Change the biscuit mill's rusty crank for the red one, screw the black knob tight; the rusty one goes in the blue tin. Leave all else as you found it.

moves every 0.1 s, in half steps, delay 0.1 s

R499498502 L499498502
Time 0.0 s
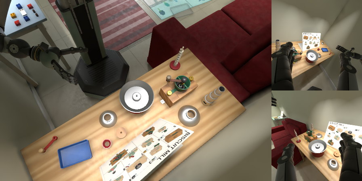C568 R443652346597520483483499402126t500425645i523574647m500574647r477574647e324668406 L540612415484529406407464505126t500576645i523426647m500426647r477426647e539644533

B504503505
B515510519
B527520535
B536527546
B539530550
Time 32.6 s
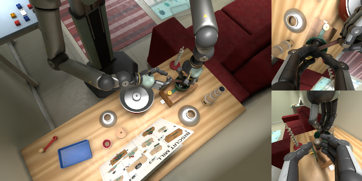C568 R541694353593531521522500403022t500479645i523519647m500519647r477519647e407680368 L565693350500600500416500554024t500519645i523492644m500478647r477490644e555601421

L500498503500556500500i500498500m500499500r500498500
L500498503500592500500t500502500i500496500m500497500r500496500
L501498504499608498500t500507499i500490501m500494499r500490501
L501498504499612498500t500509500i500486502m500495500r500489502e492474496
L500498503500612500500i500488502m500498499r500490502
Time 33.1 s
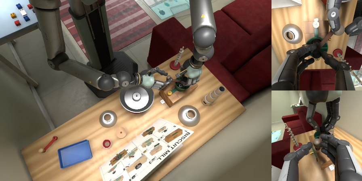C568 R541694353593531521522500403022t500479645i523519647m500519647r477519647e407680368 L565693350500600500464500593030t500522645i523488644m500474647r477486644e555598421

L498498504500610500500t500502500i500492501m500501499
L498498504500610500500i500496501m500503500r500496501
L498498504500610500500e494492495
L500498503500610500500t500499500m500502500e496502495
L501498504498610501500e498504497
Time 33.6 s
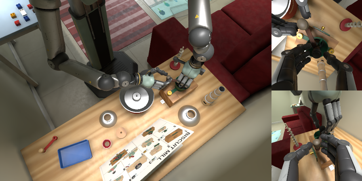C568 R541694353593531521522500403022t500479645i523519647m500519647r477519647e407680368 L565693350500600500563500577036t500528645i523476647m500474647r477476647e553592420

L501500504500610500500e498504497
L501500504499610498500e498508497
L497498502499612498500e498508497
L500498503500612500500e496504495
L498500504500612500500e494502495
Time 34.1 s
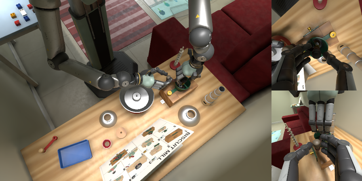C568 R542694353593531521522500403022t500479645i523519647m500519647r477519647e407680368 L565693350500600500599500484034t500527645i523475647m500475647r477475647e554592421

L500498503500610500500e496506495
L500498503500610500500e496508495
L500498503500610500500e500506497
L499498506499610498500e499508498
L501498504499612498500
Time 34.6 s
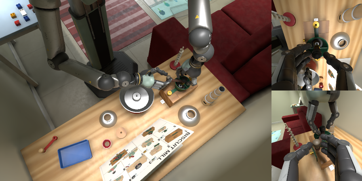C568 R541694353593531521522500403022t500479645i523519647m500519647r477519647e407680368 L565693350500600501536501407034t500527645i523475647m500475647r477475647e553592420

L500500503500612500500e494500495
L498498504500610500500e498506497
L498498504498610501500e499508498
L500498503498612501500e498504497
L500498503500612500500
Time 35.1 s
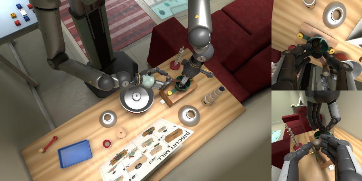C568 R541694353593531521522500403022t500479645i523519647m500519647r477519647e407680368 L565693350500600500436500423034t500527645i523475647m500475647r477475647e553592420

L500498503499602498500
L498498504499562498500
L498498504500524500500
hold
hold
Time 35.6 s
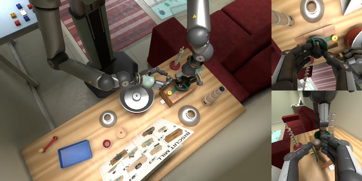C568 R541694353593531521522500403022t500479645i523519647m500519647r477519647e407679368 L565693350500600500401500484034t500527645i523475647m500475647r477475647e552588420

L501498504500498500500t500499500i500502500m500502500r500502500
L501498504500496500500t500495500i500505500m500505500r500505500
Lt500492500i500505500r500505500
L500500503500496500500t500496500i500505500m500505500r500505500
L500498503500496500500t500501500i500505500m500505500r500505500
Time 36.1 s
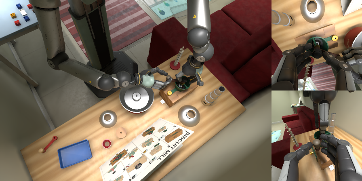C568 R541694353593531521522500403022t500479645i523519647m500519647r477519647e407679368 L566693350500600500402500482027t500524645i523479647m500479647r477479647e552589420

L500498503500494500500t500495498i500503499m500503499r500503499
L501498504498490501500t500480493i500509497m500509497r500509497
L501498504498480501500t500468485i500514494m500515494r500514494
L500498503500444500500t500468483i500514494m500519493r500515494
L502498503502408499500t500471484i500511495m500524491r500512495
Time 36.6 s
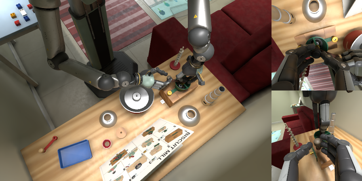C568 R541694353593531521522500403022t500479645i523519647m500519647r477519647e407679368 L565693350500600500404500473022t500518644i523489644m500478647r477489644e553589420

L506498505500392500500t500474486i500506498m500528490r500506498
L506496508500388500500t500477488i500502500r500502500
L506496511500386500500t500480490i500499501m500528490r500499501
L505498509500388500500t500481491i500497502m500526491r500497502
L503498510500388500500t500483493i500497502m500523493r500496502
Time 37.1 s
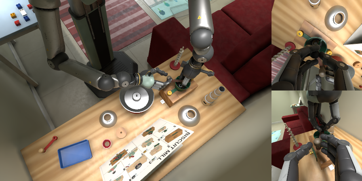C568 R541694352593531521522500403022t500479645i523519647m500519647r477519647e407679368 L565693349500600500467500406021t500515643i523499640m500476647r477499640e554596420

L501498512501388502500t500485494i500496502m500520494r500496502e499518498
L500498510501388502500t500487495r500496502e495508496
L499498508500388500500t500488495i500496502m500516496r500496502e496502498
Re506498498 L499498508500386500500t500489495m500516495e496502498
L499500508501388502500t500490497i500497502m500517495r500497501e494506495
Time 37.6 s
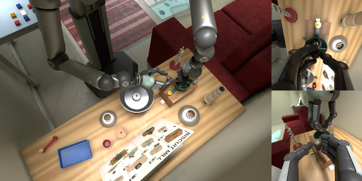C568 R542694353593531521522500403022t500479645i523519647m500519647r477519647e407679368 L566693350500600500565500424022t500516644i523494643m500477647r477494643e555599421

L498500507501390502500t500492497i500497501m500516495e495506494
L496498505500388500500m500516495r500498501e498502497
L496498505500388500500t500492497m500515496e496502498
L496500505501390502500i500499500r500498500e491506495
L498500504500390500500t500491496m500515495r500499500e492506496
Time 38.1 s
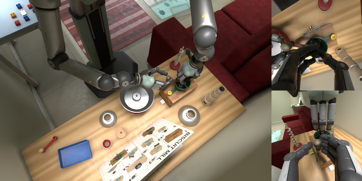C568 R542694353593531521522500403022t500479645i523519647m500519647r477519647e407680368 L566693350500600500598500520022t500518645i523491644m500478647r477491645e555599421

L498500504500388500500t500490496e498506497
L498498504500388500500t500488496i500501500m500516495r500501500e496504495
L500498503500390500500t500485494i500502499m500517494r500503499e494506495
L498500501500390500500t500484494i500503499e494504492
L498498501498388501500i500503499m500518494r500503499e496500498
